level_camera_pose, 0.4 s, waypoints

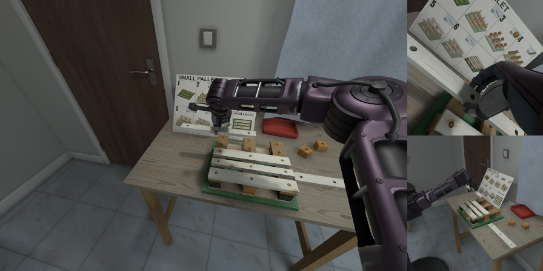R 50 334 467, 0 100 0, 20 0 98, 23, tips 13 22 104, 20 57 105, 5 57 105, -8 35 48, -18 34 43. Base. Camera 486, 0 62 79, 100 0 0
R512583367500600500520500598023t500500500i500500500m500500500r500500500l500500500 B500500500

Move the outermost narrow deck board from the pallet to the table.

R476592368500600500520500598008t502520493i499489497m500490496
